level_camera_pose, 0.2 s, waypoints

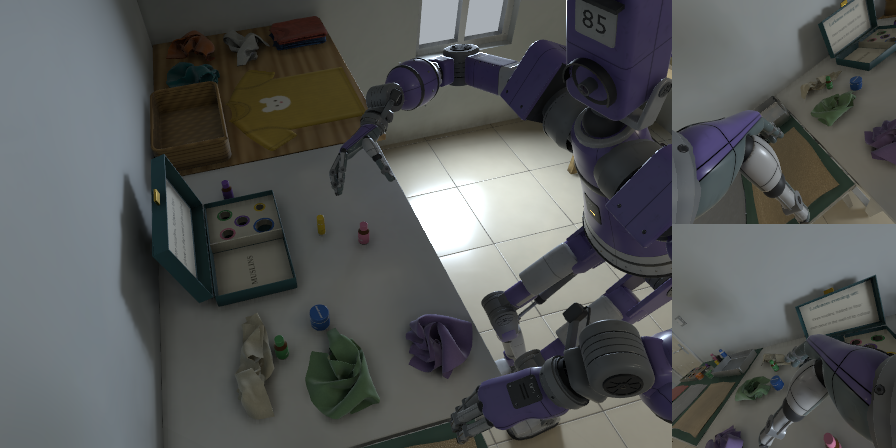R 28 750 845, 22 50 -83, -97 0 -26, 96, tips 15 -12 123, 21 106 124, 4 106 125, -13 107 122. L 203 750 317, 4 100 9, 99 -5 11, 96, tips 15 12 123, 21 -106 124, 4 -106 125, -13 -107 122. Base. Camera 971, -3 72 69, 100 5 0
R507688461522550417403500474096t500500500i500500500m500500500r500500500 L551688329504600509599495511096t500500500i500500500m500500500r500500500 B500500500

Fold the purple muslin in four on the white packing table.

L544702341505600508600495495096
